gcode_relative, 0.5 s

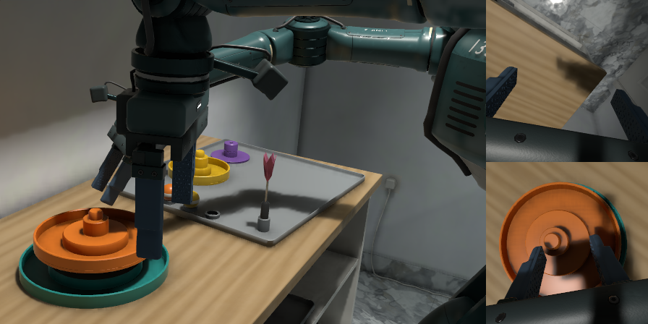R 649 6 131, 42 28 -86, 55 -83 0, 52. L 453 381 276, 0 0 -100, 0 100 0, 110. Base. Camera 332 883 511, 10 -94 -33, -99 -13 7

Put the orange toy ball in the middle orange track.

T1 G91 G1 X-19.4 Y-112.1 Z-13.1 A-0.4 B0.2 C-7.1 S51.8
